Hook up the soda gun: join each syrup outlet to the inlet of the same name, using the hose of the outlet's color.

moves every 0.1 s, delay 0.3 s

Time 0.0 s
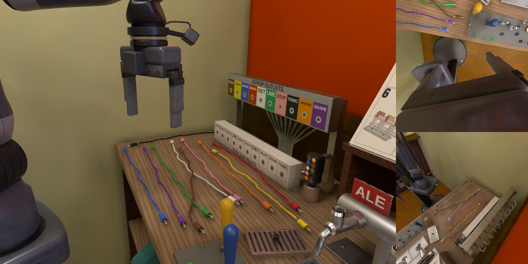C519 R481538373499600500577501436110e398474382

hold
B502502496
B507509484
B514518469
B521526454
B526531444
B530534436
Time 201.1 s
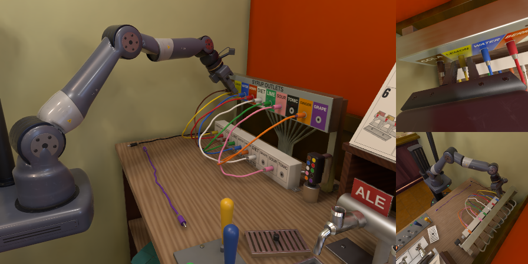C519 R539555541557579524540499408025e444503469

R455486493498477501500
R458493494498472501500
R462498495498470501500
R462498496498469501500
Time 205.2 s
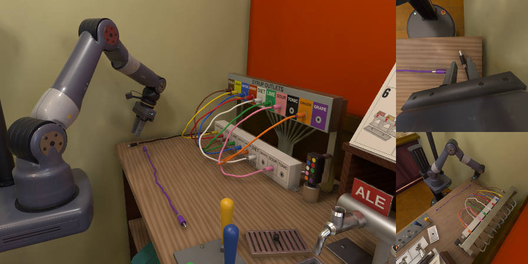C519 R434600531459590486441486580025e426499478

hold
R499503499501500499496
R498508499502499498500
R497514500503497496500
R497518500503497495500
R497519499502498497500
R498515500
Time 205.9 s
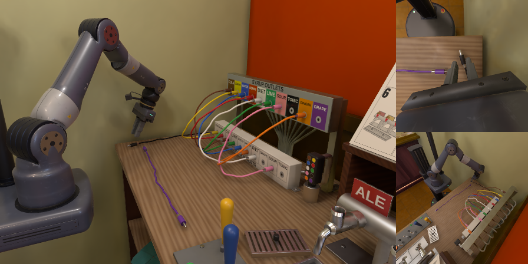C519 R434603532461591487440486579021e425499479

R499511499
R500506499
hold
hold
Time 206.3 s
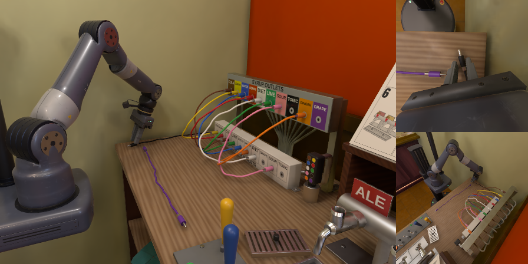C519 R433610532465593488437486577021e425501481

R500499499500500500479
hold
hold
hold
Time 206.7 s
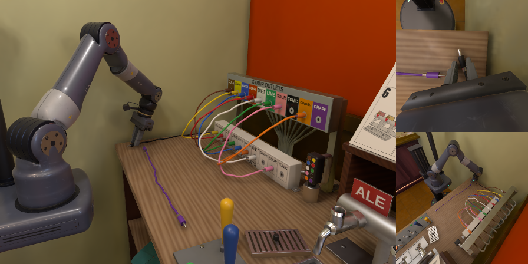C519 R433611532465593488437486577020e425502481

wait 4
R499500499
hold
hold
R498488498
R494475495
R485462489
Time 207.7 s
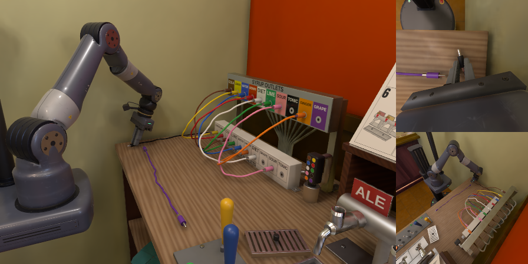C519 R433611532465593488437486577013e425502481

R475454483501501500500
R464458477500505500500
R455465473499509500500
R452473471499516500500
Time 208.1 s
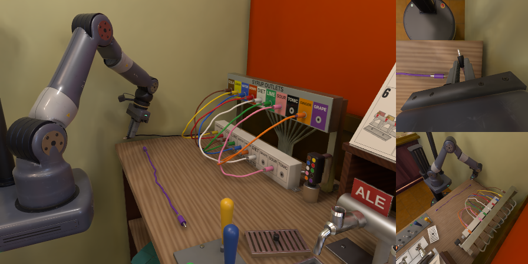C519 R427597528465593489438486577013e419492472

R451475469499522500500
R456473467499525500500
R463467466499527500500
R474460465499527500500
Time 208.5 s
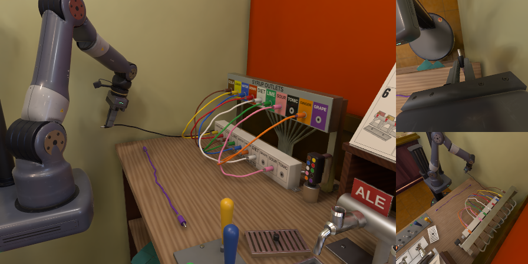C519 R406584516464593496457487589013e406480453

R484454463498528501500
R496450464498528501500
R505448466499528501500
R515450467499528501500
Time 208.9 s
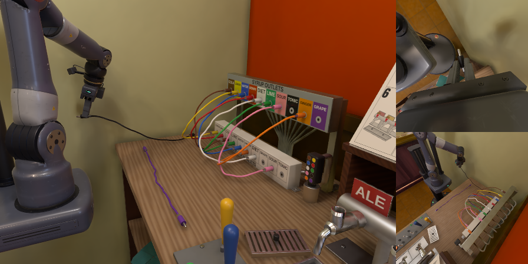C519 R394567501466593510497489599013e396474422

R523454467498527501500
R534461467498528500500
R543470467498528500500
R551482469498528501500
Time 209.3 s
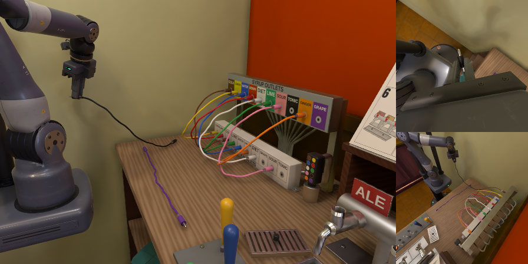C519 R399546486471593522538490592013e385479396

R557492471498528500500
R562501474498529500500
R563507476498528500500
R564511477499528500500
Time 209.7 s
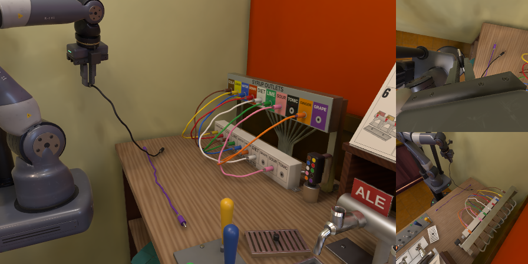C519 R419537473481593531573492568013e369482397

R564512476499528501500
R564512475499529501500
R563511476499529500500
R563511476499528500500
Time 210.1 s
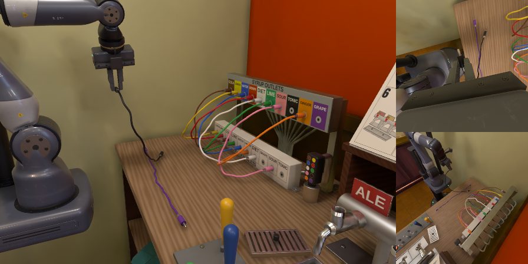C519 R446541463493593535595495532013e371478413

R564512475499528501500
R563512474499528501500
R563512474500528500500
R563513474500529500500
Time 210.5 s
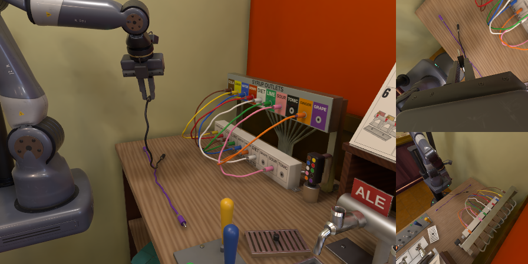C519 R472546453506594534599497490013e386474421

R561516473500529501500
R561520473500529501500
R559524473500528500500
R556529472500528500500
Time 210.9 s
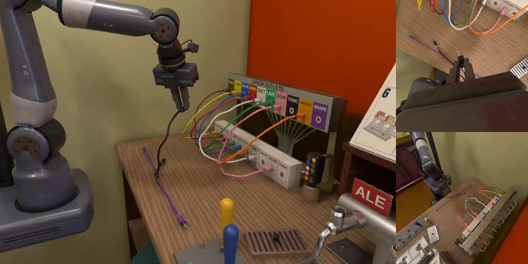C519 R497552442518594529587499450013e405474423

R553532473500528500500
R551537473500525500500
R547540474500519500500
R544543476500513500500
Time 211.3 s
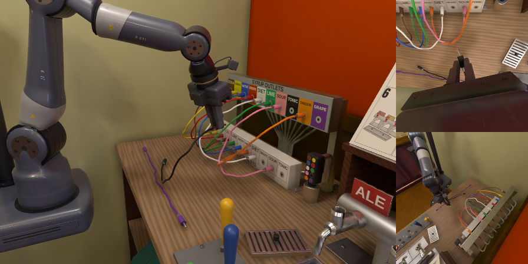C519 R521564431527594520558500419013e426479422

R544545480500507499500
R545547487
R543546496
R538542514
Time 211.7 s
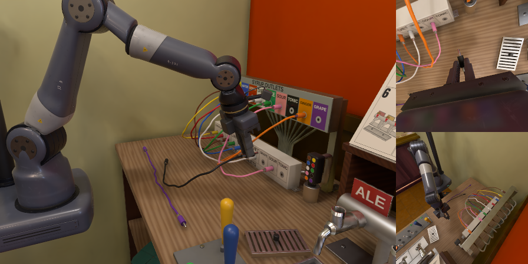C519 R541581422530594514541501409013e447489419

R531536532
R519526542
R507515543
R500506534
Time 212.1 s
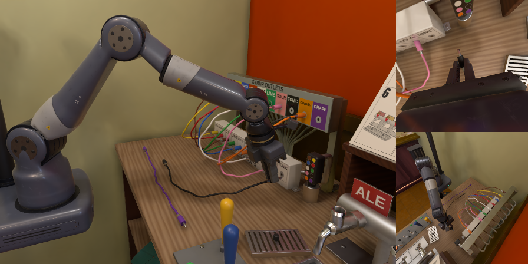C519 R557599428531594514540500408013e464504421

R497503523
R497500511
hold
hold
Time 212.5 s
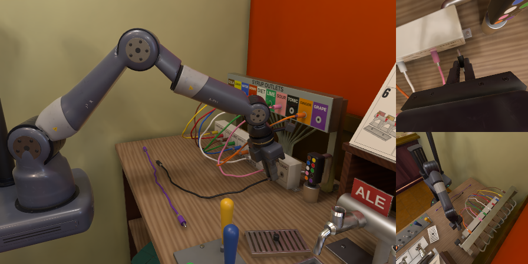C519 R559604443531594514540500408013e466507429

hold
R501500501
R504500502499500501500
R505499502
R505499502
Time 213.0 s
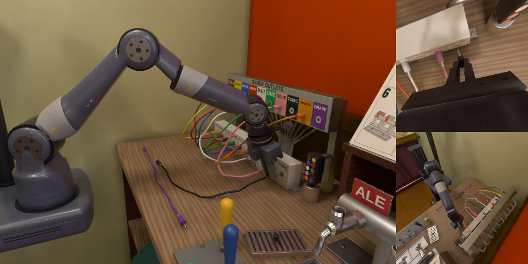C519 R559604444531594514540500409013e467508429

R505499503
R506499503
R509499505501500499500
R510499506
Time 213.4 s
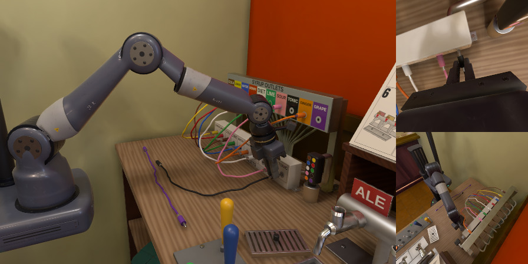C519 R561604445530595513540500408013e468510430

R510499506501500498500
R512499507
R513499507
R512499507
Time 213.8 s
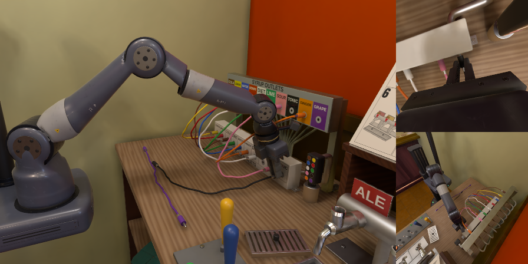C519 R564604446530595513540500408013e470513430

hold
hold
hold
R504499503
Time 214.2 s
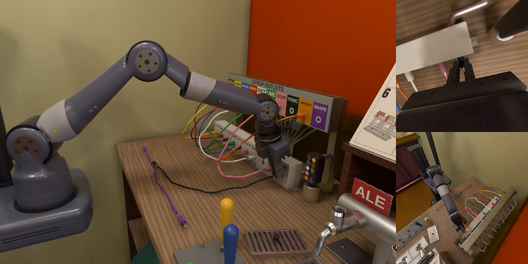C519 R564604446528595512540500408013e471515431

R497499500501499496500
R496498500501499498500
R496498500
hold
hold
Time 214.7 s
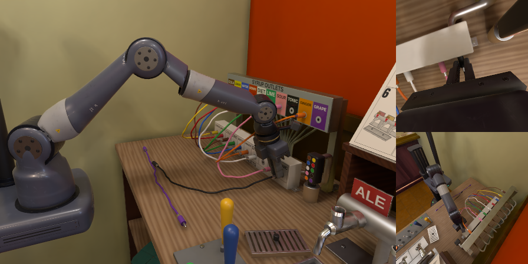C519 R564604446531594513540499408013e470512431

R497498501500500500512
R498498501
hold
hold
hold
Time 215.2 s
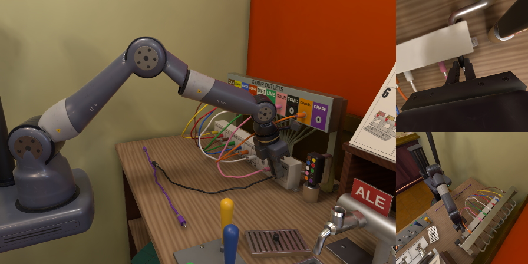C519 R564604446531594513540500408024e470512431

hold
R493492497
R484484493
R470478487
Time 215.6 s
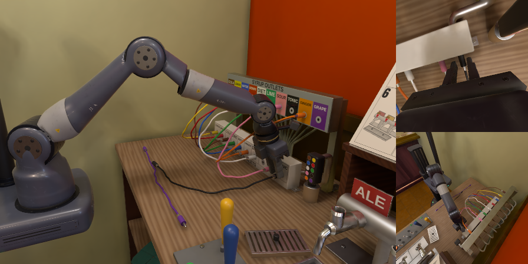C519 R564604446531594513540500408025e470512431

R458477482
R449481478500501500500
R446487476500504500500
R451492478500515500500
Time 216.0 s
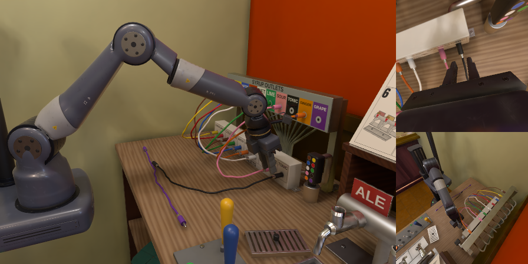C519 R552596441531594513540500408025e460500428

R458495480500525500500
R464497481500529500500
R465497480500530500500
R466497480500531500500
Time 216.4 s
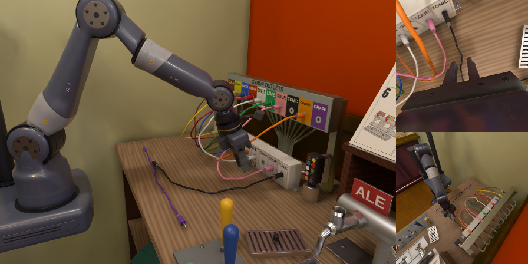C519 R533592433533594508525500403025e446489425

R466498479500531500500
R466499477500531500500
R466499476500531500500
R468500474500531500500
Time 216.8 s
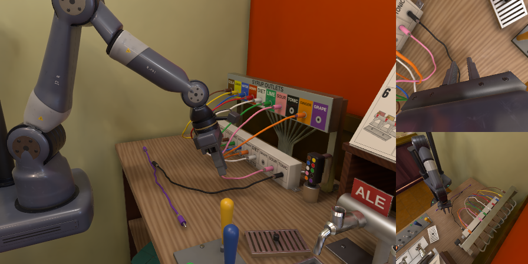C519 R516591423534594490474499403025e432481425

R469501473499531500500
R470504472499531500500
R472508473499530500500
R478515478500526500500
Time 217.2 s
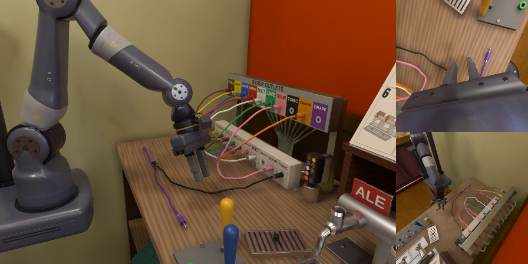C519 R502591412526593476434499425025e424478424

R484520484500522500500
R491519492499513500500
R496516497499505500500
R499509500
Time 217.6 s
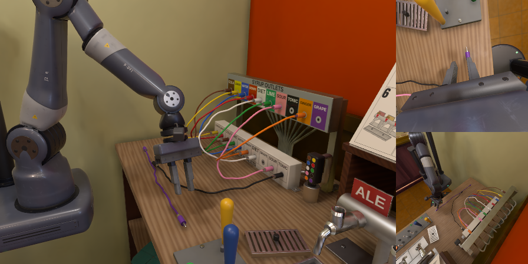C519 R492597402515593467410499457025e427479422

hold
hold
hold
hold
